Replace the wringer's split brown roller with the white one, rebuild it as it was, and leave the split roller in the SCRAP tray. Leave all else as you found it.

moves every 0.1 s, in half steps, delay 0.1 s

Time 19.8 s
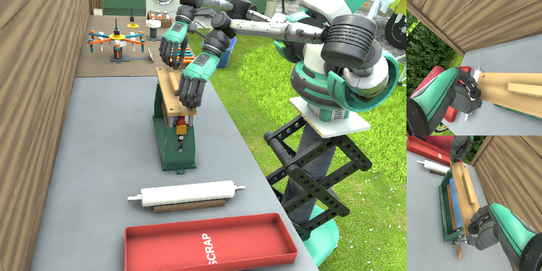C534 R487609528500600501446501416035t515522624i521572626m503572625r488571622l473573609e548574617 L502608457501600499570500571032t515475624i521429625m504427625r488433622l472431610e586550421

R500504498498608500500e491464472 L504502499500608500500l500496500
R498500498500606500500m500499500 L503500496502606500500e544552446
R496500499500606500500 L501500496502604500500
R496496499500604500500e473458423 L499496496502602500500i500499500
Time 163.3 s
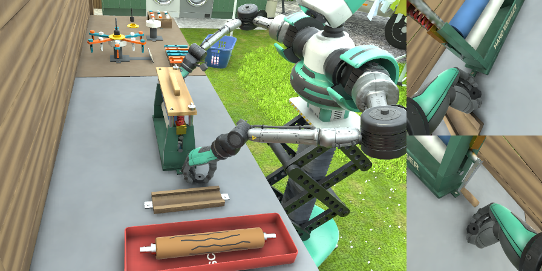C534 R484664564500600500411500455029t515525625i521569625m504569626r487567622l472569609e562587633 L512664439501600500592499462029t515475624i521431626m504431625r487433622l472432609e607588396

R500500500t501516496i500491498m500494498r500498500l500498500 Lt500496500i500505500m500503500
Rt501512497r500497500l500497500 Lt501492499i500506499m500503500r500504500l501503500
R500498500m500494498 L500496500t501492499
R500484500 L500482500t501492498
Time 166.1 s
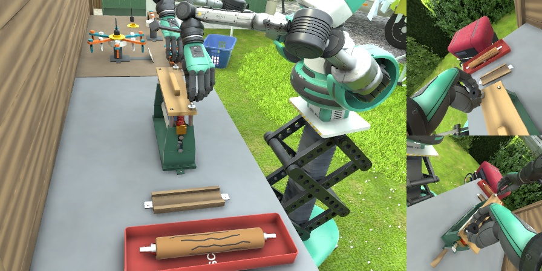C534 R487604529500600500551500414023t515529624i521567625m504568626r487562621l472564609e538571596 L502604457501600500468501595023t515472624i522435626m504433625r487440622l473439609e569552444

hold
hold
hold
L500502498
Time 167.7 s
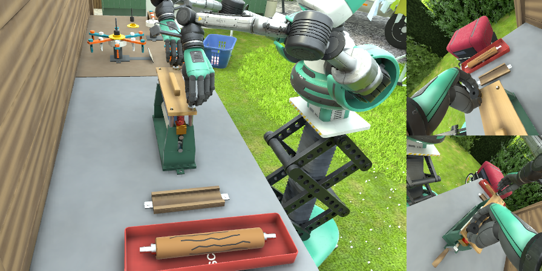C534 R487607529501600501552500414023t515529624i521567626m504568625r487562621l472564609e537572595 L501607456499600500468500595022t516472624i521435625m504434625r487440622l473439609e569553442

R502502500 L500502500
L500500500
hold
hold
R502502500502550500500 L500500502500550500500
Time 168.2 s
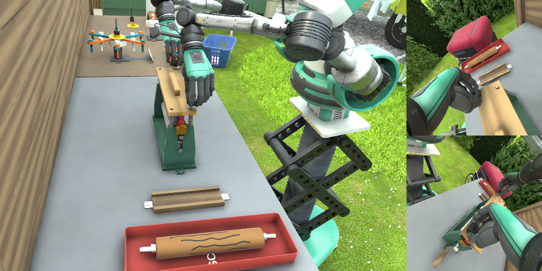C534 R487607529501600501552500414023t515529624i521566626m504568625r487562621l472564609e537572595 L501608456499600500468500595022t516472624i521435625m503434625r487440622l473439609e569553442

R502502498502600500500e542488592 L501498504500600500500e549470439
R504500499500620500500 L503496505500620500500
R503502496500616500500e554470574 L501498504500616500500t500486496i500508498e564488417
R501502496500610502500e549452549 L502498502500610502500
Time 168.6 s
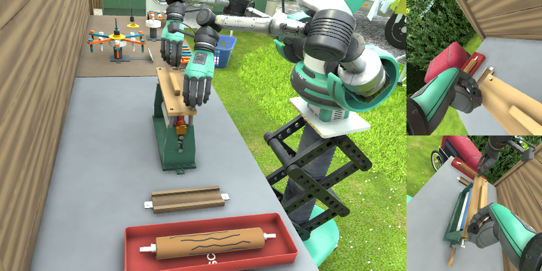C534 R487607529501600502490502401023t514529624i521566625m504568625r487562621l472564609e544570609 L502608457500600500531500595022t517472624i521435625m503434625r487440622l473439609e577549432

R503502496500606502500 L504498503500606502500
R503502496500602502500 L502498500500602502500
R500502498500602500500e518444483 L502498500500602500500e555536432
R500502498500604500500t504512497 L502498500500602500500
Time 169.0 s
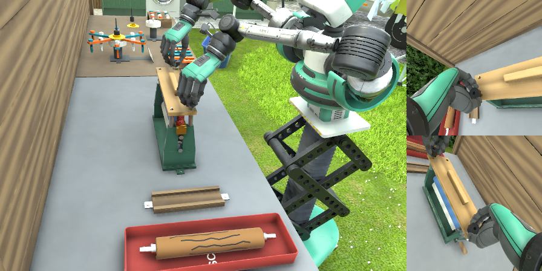C534 R487607528501600501425501434023t513529624i521566625m504568625r487562621l472564609e552561615 L502608457500600500588500547022t516472624i522435625m503434625r487440622l473439609e589552416

R500502498502606500500 L502498498500604500500
R500504500502606500500e491444425 L502498498500604502500
R500504500504604501500 L502498498500602502500
R500502502504602501500 L500498498500602500500e489554485
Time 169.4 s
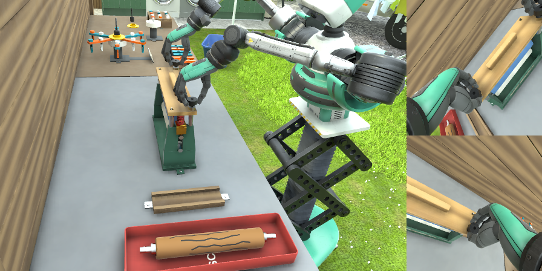C534 R487607528501600500400501502023t515530624i521567626m504568625r487562621l472564609e552549606 L503608457500600499597500476022t516472624i522435625m503434625r487440622l473439609e597562405

R500504502502604498500 L499498496498602500500e464572495
R500504502502610498500t500510497i499492498e479486392 L499498496500608500500t498486497m501505498
R499502504502616498500 L499500496500616498500e430548535
R499502504502622498500 L499498496498622498500
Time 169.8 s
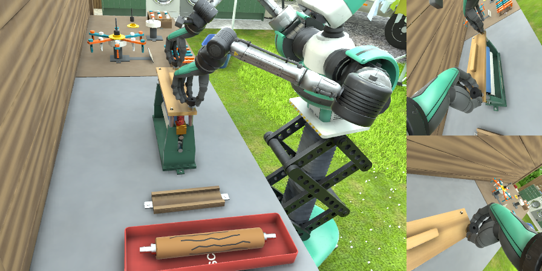C534 R486607528500600500429500570023t517529624i521567626m504567625r487562621l472564609e549544586 L503607457499600499555500416022t517472624i522435626m504434625r487440622l473439609e592574404

R499504504502620498500t499509497i500494498m501496498 L499500496500620498500t497489497i499507498m500505498
R502502502502584498500t500504499i500498499m500499499 L498500500500584498500t499497499i499503499m500502499e436496563
Rt500501500i500501500m500501500 Lt500502500i500501500m500501500
R504502501500468498500t501500500i500503501m500502501r500502500l500502500e511482518 L500498500498468500500t499502500i500499500m500499500r500498500l500498500
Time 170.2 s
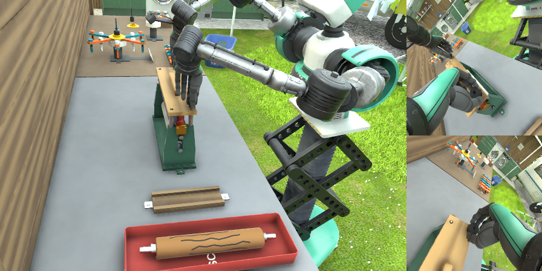C534 R486608528500600501490499599024t516528624i521566625m504567625r487562621l472564609e544549567 L503607456499600500489500401023t519472624i522433626m504433625r487440622l473439609e577577416

R504502499500412498500t500499500i500503501m500503501r500503500l500503500 L502500502498412500500t499503500i500499500m500498500r500497500l500497500
R504498499500384500500t500499500i500503500m500503500r500504500l500504500 L504500503500384498500t499503500i500498500m500497500r500496500l500496500
R507498497498378500500t499497500i500504500m500504500r500504500l500504500e527478608 L503498505502380498500t499504500i500497500m500496500r500494500l500494500
R504498499498382498500m500502500 L501498504502384500500t498503500i499497499m500496500r500490500l500490500
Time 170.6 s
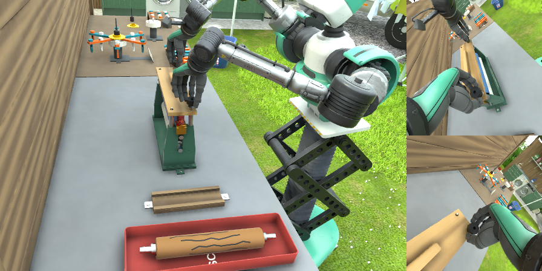C534 R486608528501600501436499577029t517526624i521570626m504570625r487565621l472567609e547545577 L503608456500600499547499412030t518475624i522430626m504430626r487437622l473435610e586576407

R504498499498386500500 L499500506502388500500m500499500e547466481
R502498498498388500500t499498500i500500499r500505500l500505500 L499500506502390500500i499500500
R504498501498390500500t498499500i500499500e519538598 L499500504502392500500t499501500
R504498501498392500500 L499500504500392500500i500501500
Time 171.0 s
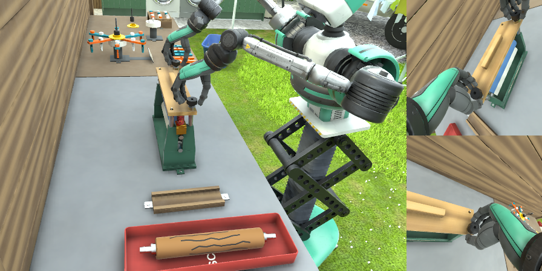C534 R487608528502600501400501507034t517523624i521572625m504572625r487570621l472571609e551546599 L503607457500600500596500472034t516477624i521428626m504428625r487428622l473426610e596571403

R502498500498392502500r500501500 L498500502500394500500
R500498502498394502500 L496500501500394500500e454456548
R499498504498394502500m500499500e487574536 L496502499500394500500
R499496504498394500500e470592516 L498498500498392498500
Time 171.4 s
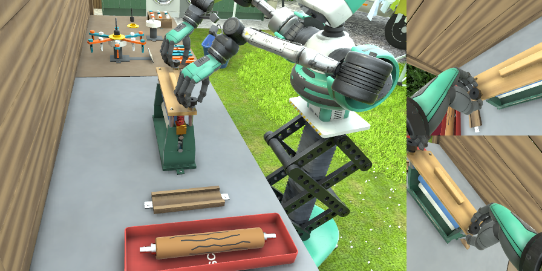C534 R487608528501600502422502437034t515523624i521571626m504572626r487572621l472574609e552557614 L502608457499600501589500545034t515478624i521429625m504429625r487428622l473426610e591563409

R497500505498390500500e457596491 L500500498498390498500e457484549
R494500507498386500500 L498500498498386498500e433480586
R497500504498382500500l501500500 L498504500499380496500e441460608
R500498502500378500500 L500500500501376496500e449456620
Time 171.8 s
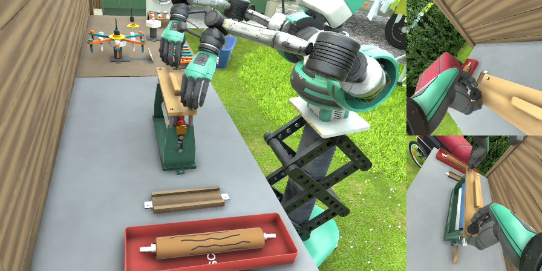C534 R487608529501600502490502400034t515523624i521571626m504571626r487572621l472574609e545574613 L501608456499600500531500595034t515478624i521429625m504429625r487428622l473426610e578558423

R500498502498396498500t500505500i500494500m500494500r500495500l500495500 L502496498500396498500t500495500i500505500m500505500r500506500l500504500
R500498500498438498500l500495500 L502496500498440498500
R500498498500474500500i500493500m500494500r500495500l500495500 L502500498498476498500i500505500m500506500r500506500l500504500
R502498500502490500500i500497499m500498499r500495500l500496500 L502498500500490500500t499496500i500504500m500501500r500504500l500505500
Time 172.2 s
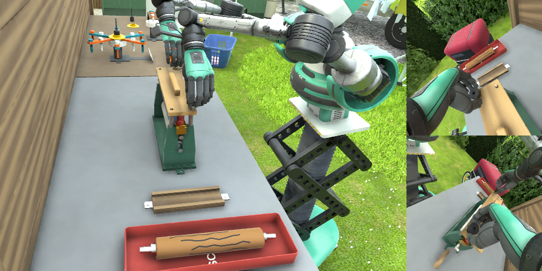C534 R487608529501600500548499412027t516526624i521568626m504568626r487568621l472570609e537576597 L501608456500600500472500596026t516474624i521433625m504432626r487433622l472430610e569554440

R502500502502516500500t500505499i500496499m500498499r500494500l500494500 L504498503500516500500t500497499i500501499m500501499r500505500l500506500e510490492
R502500500502566500500t500511497i500494498m500497498 L501500504500566500500t500492498i500503499m500502499
R504500501502606500500t501515496i499492498m500496499 L501500504500606500500t501487496i499506498m500504498e553472431
R504500499500620502500 L504498503500620500500t500489497
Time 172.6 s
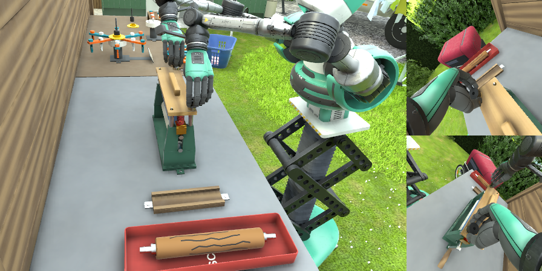C534 R487608529501600502523501403025t515527624i522567626m504567625r487562621l472564609e539576601 L501608456500600500499500600023t516472624i521435625m504433625r487438622l472435610e572552438

R503500496500620502500i499490498m501494499r500499500l500499500 L504496503500620502500t499489497m501505498e567494413
R503500496500616502500m501493498 L504498501500614502500
R503500496500612502500e526464522 L504498501500610502500t498489497i500507498r500501500l500501500
R501502496500610500500t503513497m500494498 L504498499500610500500m500505499
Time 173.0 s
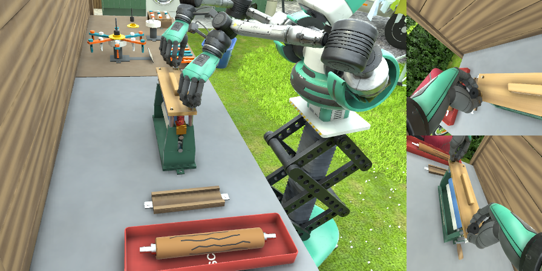C534 R487608528501600502444502417024t514528624i521567626m504568626r487561621l472563609e548572616 L502608457500600500573500569022t517471624i521435625m504433625r487438622l472436610e585551421

R500502498500610500500e500454478 L504496499500610500500e557542432
R500502498502610500500 L503498496500608502500
R500502500502608502500 L503498496500606502500
R500502500502606502500e476458426 L501498496500604500500
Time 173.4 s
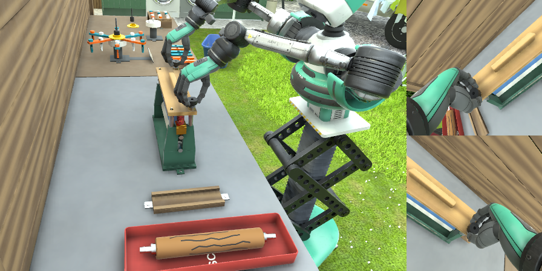C534 R487608528501600501402502480024t514528624i521567626m504568626r487561621l472562609e548564612 L503608457500600499600500498022t517471624i521435625m504433625r487439622l472437610e596559407

R500502500502606500500 L499498496500604500500t497489497e495554483
R500502502502606498500 L499496494500606500500e469574492
R498502502502612498500 L500498492502610500500
R500504502504618499500e481480384 L498498491502616500500
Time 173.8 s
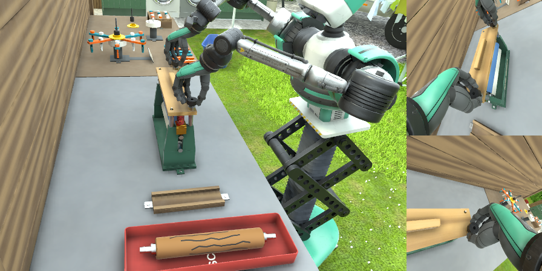C534 R486608528501600500414501552024t516528624i522567626m504567626r487561621l472562609e543557596 L503608457500600498572499430022t517472624i521435625m504434626r487439622l472437610e595571403

R499502504504622499500e494470376 L497498493500620500500
R501502504504622501500e502480382 L497498495500620500500
R502502502502586500500 L496498497502586498500e430512563
R502502502502538500500 L496498499502540498500t495490497m501506498
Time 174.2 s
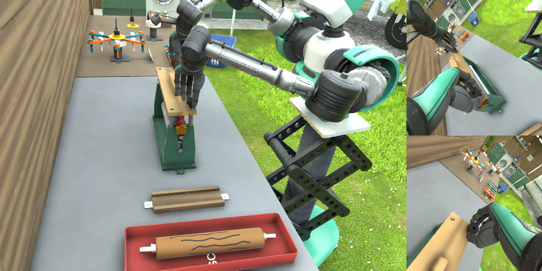C534 R486608528500600501481499598024t517528624i522567626m504566625r487561621l472562609e542553573 L503608456499600499498499400022t518471624i521434625m504433626r487439622l472437610e580576412

hold
R502502500500502500500
hold
hold
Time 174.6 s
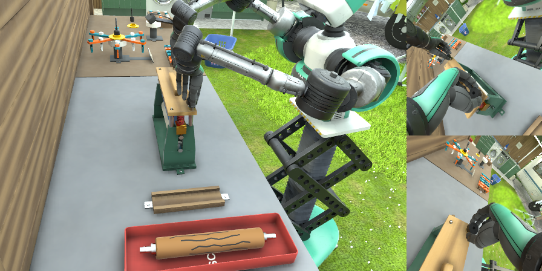C534 R486608528500600501489499599024t517527624i521567626m504566625r487561621l472562609e541553569 L503608456499600500489500401022t517471624i521434625m504433626r487439622l472437610e576578416

L500500500500500500500
hold
hold
Rt499513496m500497499
